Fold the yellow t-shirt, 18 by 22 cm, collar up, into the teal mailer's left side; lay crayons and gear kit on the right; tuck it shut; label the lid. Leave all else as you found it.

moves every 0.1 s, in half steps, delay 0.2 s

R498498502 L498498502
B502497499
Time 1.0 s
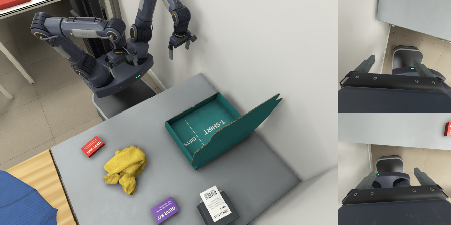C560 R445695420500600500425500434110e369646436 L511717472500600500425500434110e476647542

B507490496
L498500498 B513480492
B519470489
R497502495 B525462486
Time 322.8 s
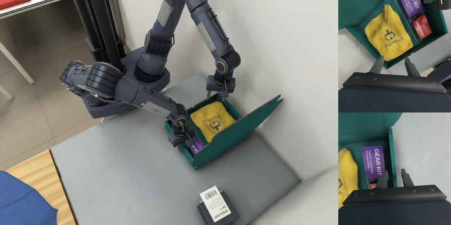C560 R514737339514597478415500447038e447628352 L550703386500600500401500514059e508600436

R498498502500500500496
hold
R498498500500500500496
hold
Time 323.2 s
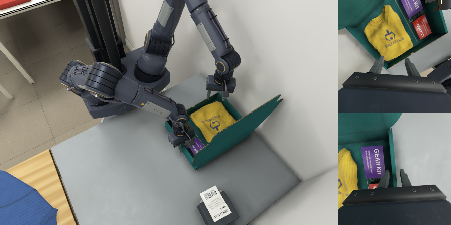C560 R514737339514597478415500447030e447629352 L550703386500600500401500514059e508600436

R498500502500500500496
R498498502
R498498502498500500496
hold
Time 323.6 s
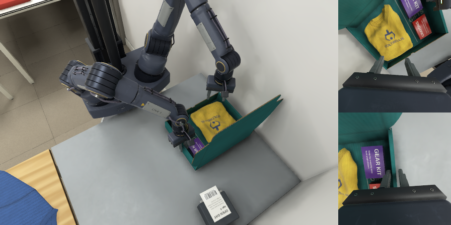C560 R514737339514597479415500447022e447629352 L550703386500600500401500514059e508600436

R498498500500500500496
hold
R498498502500500498496
R498500502
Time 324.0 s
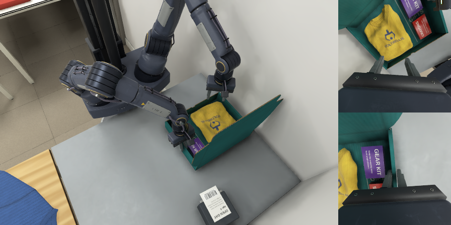C560 R514737339514597478415500447014e447628352 L550703386500600500401500514059e508600436

R498500502500500500497
hold
hold
hold
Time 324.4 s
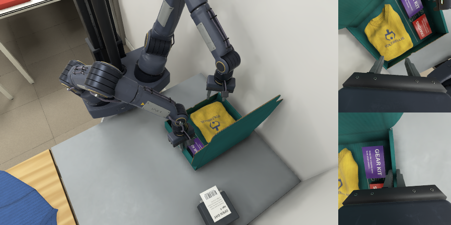C560 R514737339514597478415500447009e447628352 L550703386500600500401500514059e508600436

R494500499 L499486494496508501497
R491500496 L499474486491516504495
R489500494 L499470484489518504500
R485500491 L501470484489518504500
R474500485 L499470484489520504500
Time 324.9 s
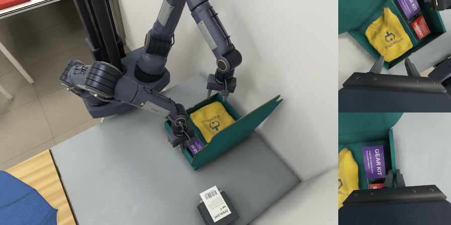C560 R514737338514597478416500446009e446628352 L550700385498600497402499520059e509600438

R463500479 L499470482489520504496
R456498474 L499470484489518504500
R456498474 L499470484489518504496
R458498476 L499470484489518504500
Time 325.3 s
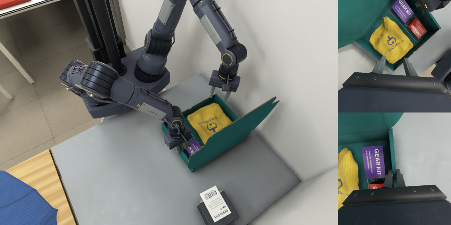C560 R509737336514597478416500446010e443627351 L550694381494599489406498534050e510600442

R459498477 L499470484489518504497
R459498477 L497470485489520504500
R459498477e471496483 L497470485489520504500
R458498476 L499470484489518504500
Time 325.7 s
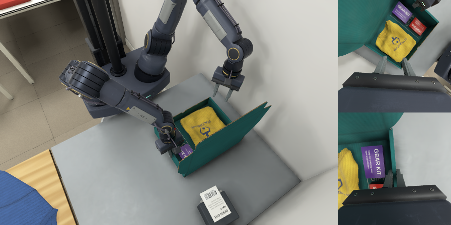C560 R500737330514597478416500447010e437624348 L551688377489598482412498547043e511600443

R459498477 L499470484491518504496
R459498477 L497472483491518506500
R458498476 L497472481488516508500
R459498477 L497474481490516510500
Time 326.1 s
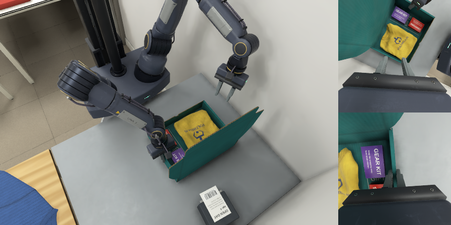C560 R492737325514597478416500446010e431622345 L551681373483596477420500559039e512600443

R459498477 L495474481490516510500
R458498476 L495474481490516510500
R458498476 L495472483490516510497
R459498477 L495472483490516510500
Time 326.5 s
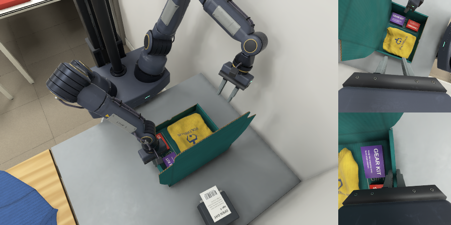C560 R483737319514597478416500446010e424621343 L550676369473592473428499569039e515602441

R461500477 L497472481490516510500
R472500485 L497472481490516512500e514512470
R481500491 L495474481492514513500
R485498493 L495474481492514511500
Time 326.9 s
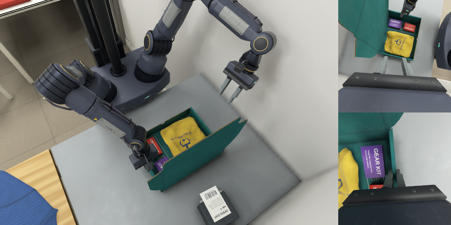C560 R475737314514597478416501446010e418620342 L550670365462588470437499578039e518603437

R487498496 L497474485490514508500
L496484491493510507500
R498498500
L498498502500500500497
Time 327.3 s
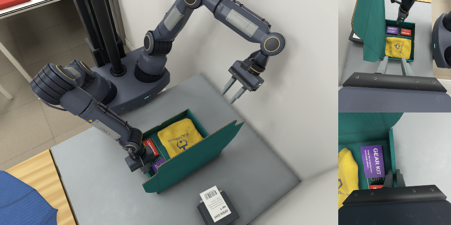C560 R472737312514597478415500447009e416620341 L550664360452582469446500584036e521606432

L498498502500500500497
hold
hold
hold
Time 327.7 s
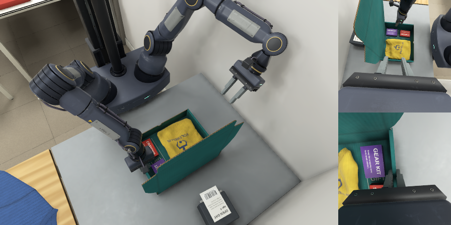C560 R472737312514597478416500446009e416620341 L549664360450581469447500585036e521607431

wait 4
R500498502
hold
hold
hold
R500498502500500500521
hold
hold
hold
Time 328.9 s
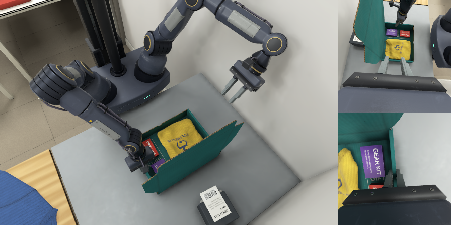C560 R472737312514597478415500447009e416620341 L549664360450581469447500585033e522607431

hold
hold
hold
hold
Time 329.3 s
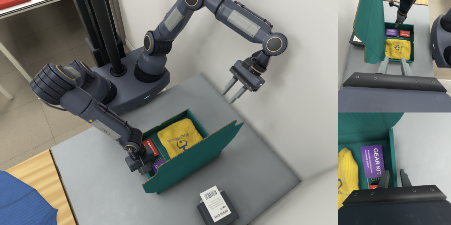C560 R472737312514597478415500447030e416620341 L549664360450581469447500585033e522607431

R498486502 L500498498
R497472504 L501498492
R495466503 L502498490
R496468501 L502498490
R496468501 L502500490498500502500
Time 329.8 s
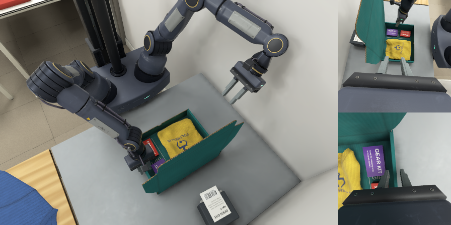C560 R472733313514597478415500447030e414618342 L550664359450581469447500585033e522607430

R496466501500498500500 L502500490
R492460501496486497500 L502498490
R486454498495474495500 L500496490500500502500
R482450497495470493500 L500498490
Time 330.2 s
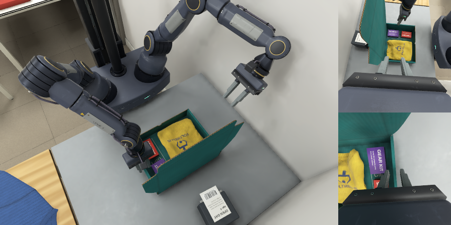C560 R471726313515597478417500445030e410615344 L551664356449580468448500585033e523608428

R483452495495470493500 L502500490
R485452495495468493500 L502498490
R484452497495468493500 L502498490498500502500
R484452497493468495500 L502500490
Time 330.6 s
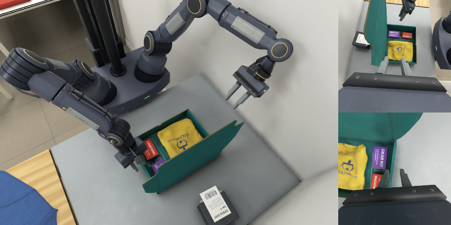C560 R468715312524595479431501427030e398612347 L551664354448580469448500585033e524610426

R484450497493468495500e445498513 L502500490500498502497
R484450497495468493500e447500511 L502498490
R484450497495468493500 L502498490498500500500
R491452496497468491500 L502498490
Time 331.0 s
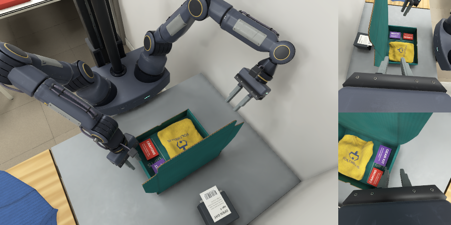C560 R464705311533592481450500413030e386610351 L552664351447579468447499585033e525611424

R496454497499468492500 L502498490
R501454496500468490500 L502498490500500502500
R501454496498470489500 L504498491
R499452496498470489500 L504500491
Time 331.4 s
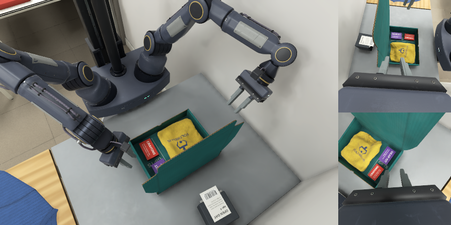C560 R463695310543590489472501404030e377610353 L553664349447579467447500585030e526613422

R499452496499470492500 L503500492
R498454498499470492500 L503500492
R500454498500468490500 L504502491498500502500
R498454498500468490500 L504502491
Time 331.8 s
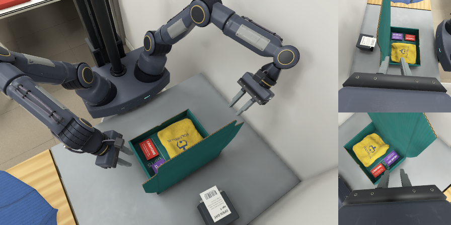C560 R463685309550587499495502400030e372612353 L554664346447578467447500585030e528615420

R498454498500470490500 L503500492
R498452498500470490500 L503500492
R501456496499470492500 L503500492
R511466486501474492500 L504502491
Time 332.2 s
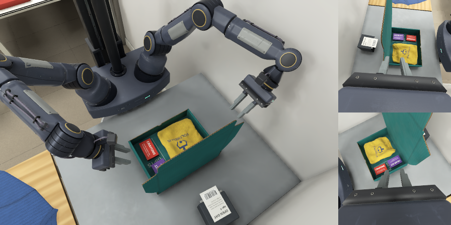C560 R463675308555583511518501402030e370615351 L555664344446577467447500585030e529617418

R525474476501478492500 L504500491
R531480473501480494500 L503500492
R531480473503480494500 L505500493
R531480473503480494500 L505500493
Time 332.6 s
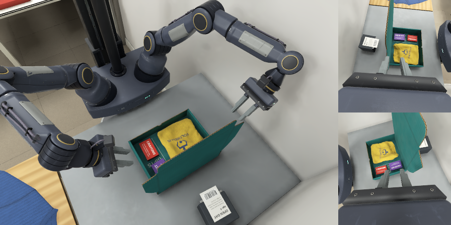C560 R466668304557579522537500407030e372620343 L556665342446577467447500585030e530619416

R530482471501482494500 L503500492
R527492472501488496500 L503502492500500502500
R525502474500494500500 L503500492
R525506472 L503500492
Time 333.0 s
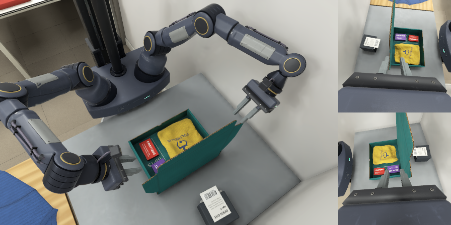C560 R473664297556576532549500413030e382628332 L557665340446577467447500585030e531621414

R525506472500498500500 L503500492
R523506472500496500500 L504502491
R521504473 L503502492
R513502484
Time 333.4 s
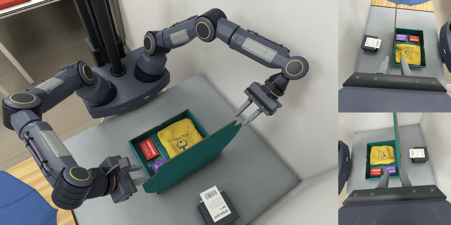C560 R478665291555577534552501415030e391634327 L558666337446577467447500585030e533624411

R505500497 L500498502
hold
L498498502
hold
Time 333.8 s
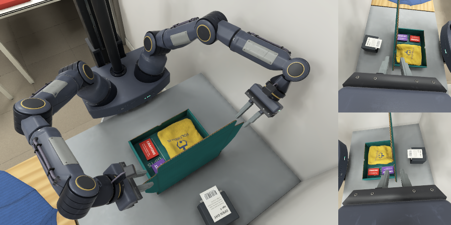C560 R481666287554577534553500415030e398637325 L559666336446577467447500585030e533625410

hold
hold
L499498504
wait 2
L500500502
hold
R498504502500500498497 L498506502500500500497
R498516502 L497516504500500500497
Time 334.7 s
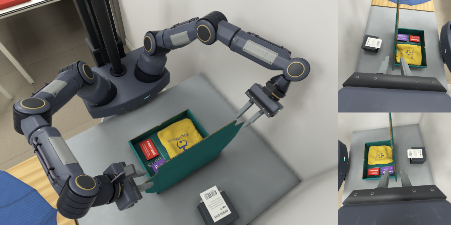C560 R481666287554577534553500415030e398637325 L559666336446577467447500585030e534625410

R498526502 L498524502
R499528504 L500528502
R500526502498500500497 L500528502500500500497
R500526502e496516491 L500526502
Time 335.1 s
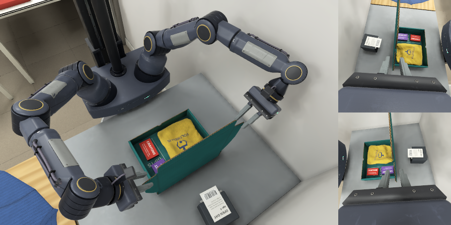C560 R481670287555576534553500415027e396638325 L559670336445577467447500585027e534625410

R499526504 L497526504
R499528504 L498528502
R498520502 L498520502
R498510502
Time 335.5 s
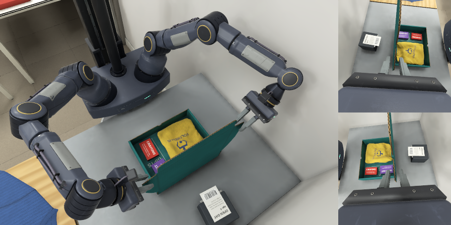C560 R481676288555576534553499415024e394640323 L559676336445577467447500585024e534626410

R500500502500500500497 L499500504498500500497
L499498504498500500497
L500498502500500500500
hold
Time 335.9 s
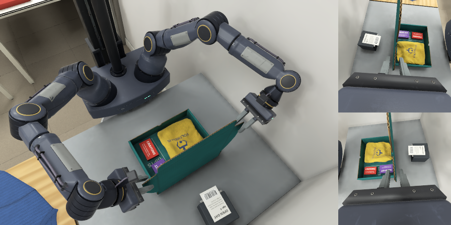C560 R481679287555576534553500415024e393641323 L559679337446577466447500585024e534626410

hold
hold
hold
R497498504500500500497 L498498502500500500497
hold
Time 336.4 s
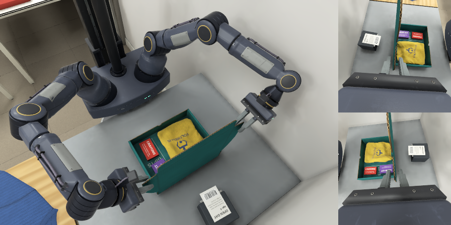C560 R481679287555576534553500415021e393641323 L559679336445577466447500585021e534626410

R500498502500500500497 L498498502500500500497
hold
R500500502500500500497 L499500504500500500497
hold
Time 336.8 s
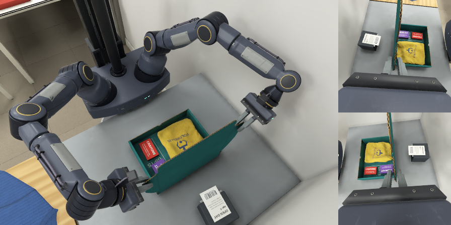C560 R481679287555576534553500415015e393641323 L559678336445577466447500585015e534626410

R498498502500500500497 L500498502500500500497
hold
L498498502
hold
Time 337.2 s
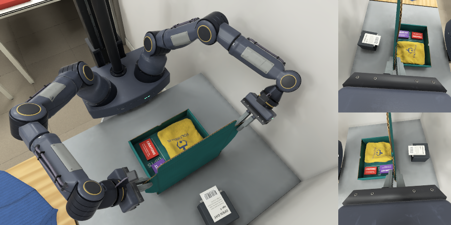C560 R481679287555576534553500415008e393641323 L559679336445577467447500585008e534626410

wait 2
R499500504500510500503 L497498504498488500503
R499500506500522500503 L497498506498476500503e479466517
R495496507500528500503 L497498508500472500503
R495496505500530500497 L497498506500472500497
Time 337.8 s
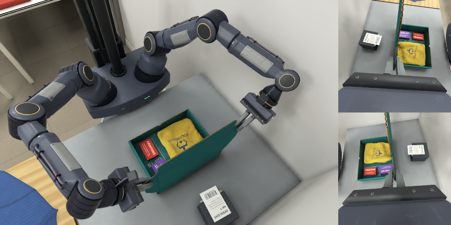C560 R481679288556576531548500412009e392640323 L559679336447576463443500582008e534625411

R497500506500530500500 L497500506500470500500
R497498508500532500500 L495498507500468500500
R494498509500532500500 L493498507500468500500
R497498508498532500497 L493498507500468498500
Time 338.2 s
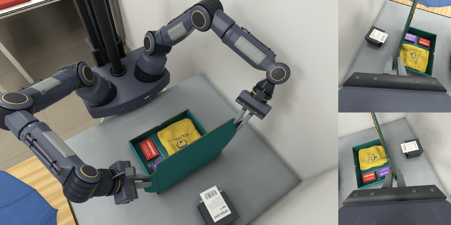C560 R481679289562576518528500404009e385634328 L558679337457576452426500567012e528617417

R499498508498532500500 L493498507500468498506
R499498508500534500500 L491498506500466500500
R498498510500534500500 L493498505500466500506
R498498510500534500500 L493498503500468500500
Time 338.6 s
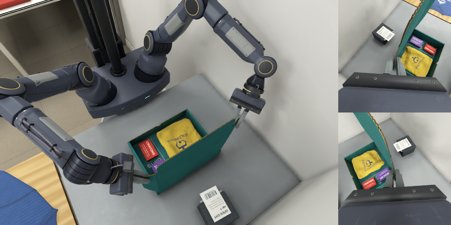C560 R480679290565576503504500400006e380626335 L557679339470577444412500548009e522610424

R500498510500532500500 L491498504500468500500
R501498508500532502500 L491496504500468500506
R501498508500534502503 L491496503498466498506
R501498508500534500500 L492498501498466498500
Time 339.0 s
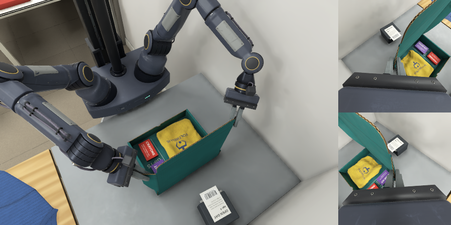C560 R480679292563576487480501402005e379618342 L555679340484577438403500525008e517605429

R500498510500532500500 L491498503500468500500
R503498509500534500500 L491498503500468500500
R504498511500532500500 L490498500500468500500
R504498511500532502500 L490498500500468500500
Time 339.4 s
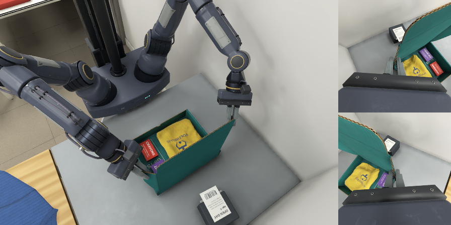C560 R480679293558576472456500410007e383611350 L554679340500577436400500500008e511601434

R504498511500532502500 L490498500500466500500
R504498509500530500497 L490498500500468500509e454492484
R503498507500520500500 L494498499500482500500
L496498499500494500490
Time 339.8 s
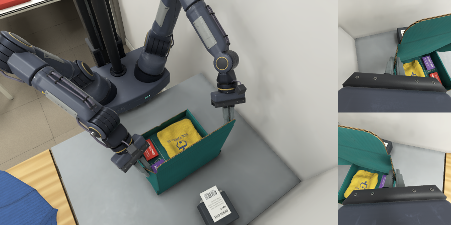C560 R481679295549577459436500423007e389606357 L552679340515576437403500476006e504599435

hold
R498498500500500500505 L500498502500500498508
hold
hold
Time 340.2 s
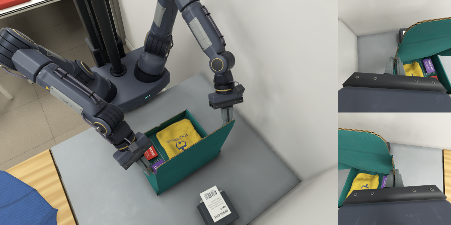C560 R482679295547577456432500427003e391605358 L552679340518577438404500472006e500598433

hold
L500498502500498500500
R499498504500502500497
hold
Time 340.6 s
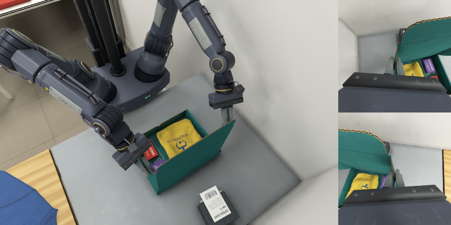C560 R481679295547577456432500427007e391605358 L552679340519576438404500472006e501598433

hold
R500498502498500500507
hold
hold
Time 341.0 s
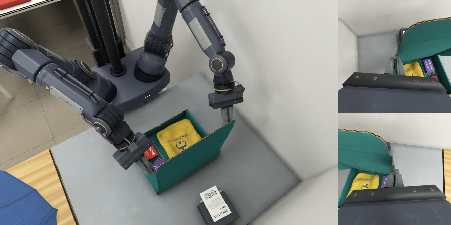C560 R482679295547577457432500427003e391605358 L552679339518577438404500472007e500598433

hold
hold
hold
R499498504500500500500
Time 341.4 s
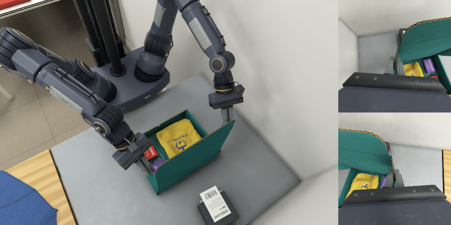C560 R481679295547577456432500427006e391605359 L552679340518577438404500472007e500598433

R499498504500502500500 L498498502500496500500
R500498502500506500500 L496498501498488500500
R500498502500510500500 L494498501496480497500
R500498502500512500500 L492498501496476497500
R501498504500514500496 L492500499496474497500
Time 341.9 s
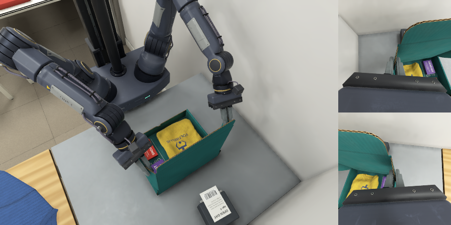C560 R481679295546577455430500429006e392604359 L551679340522576439406500466007e499598433

R503498507500520500497 L492500499494470497500
R505498507500526500500 L490500498492468497500
R505498505500528500500 L490500498492468497500
R503498505500530500505e528500503 L494500499493466495500
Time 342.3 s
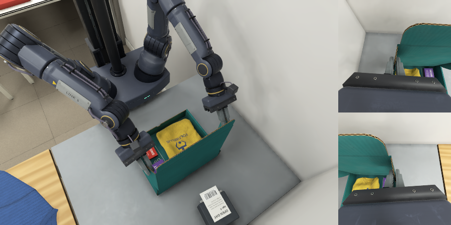C560 R482679296540577450422500438004e395603361 L550679339536573442415501448007e488598428

R505498505500530500500 L494500497495466495500
R509498508500528500500 L492500497495468495500
R511498508500530500497 L492500497495468493500
R509498508500532500500 L492502497495466493500
